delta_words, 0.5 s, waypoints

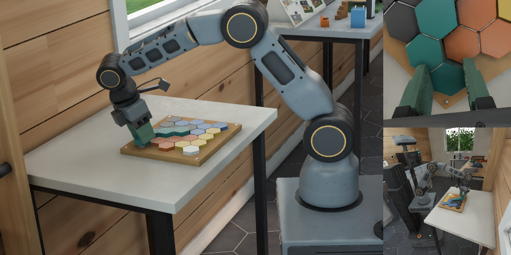R -169 610 1488, 27 95 17, 52 0 -85, 38. Camera 654, -3 37 93, 100 7 0

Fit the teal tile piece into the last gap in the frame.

R right 1 down 11 near 1 tipaway 0 open 15
